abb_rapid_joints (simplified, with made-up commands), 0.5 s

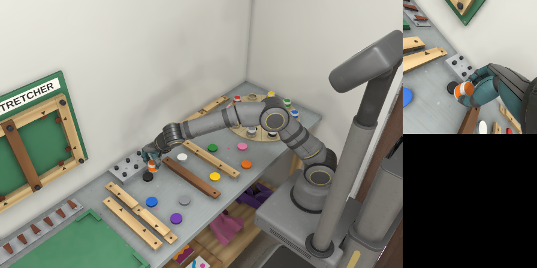R joints -28 36 17 75 -44 46 59, 535 329 83, 0 0 -100, 100 9 0, 30, tips 13 17 104, 18 60 105, 3 60 105. Torso joints 495. Base. Camera -224 878 1019, 52 -55 -65, -74 -68 -1
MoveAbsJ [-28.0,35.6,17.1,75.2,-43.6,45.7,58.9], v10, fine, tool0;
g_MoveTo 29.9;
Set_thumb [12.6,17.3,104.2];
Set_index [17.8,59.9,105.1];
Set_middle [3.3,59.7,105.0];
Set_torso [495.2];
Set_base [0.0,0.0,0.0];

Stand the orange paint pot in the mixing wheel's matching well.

MoveAbsJ [-17.1,22.4,12.4,93.6,-41.2,40.2,62.0], v300, fine, tool0;
g_MoveTo 14.7;
Set_thumb [13.6,33.9,100.7];
Set_index [17.1,49.0,103.1];
Set_middle [3.7,53.9,103.3];
Set_base [-0.1,0.0,0.0];
